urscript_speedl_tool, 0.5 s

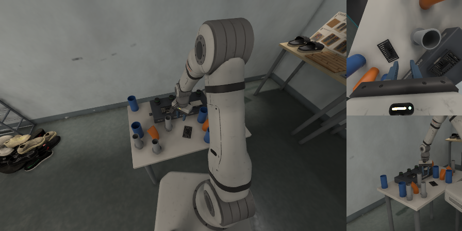R 49 655 499, 0 100 0, -83 0 56, 32. Base. Camera 753, 0 79 62, 100 0 0

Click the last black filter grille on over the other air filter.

speedl(in_tool([0.031, -0.110, 0.069, -0.01, 0.01, -0.63]), a=5)
rq_move(182)
set_base([0.000, 0.000, 0.000])
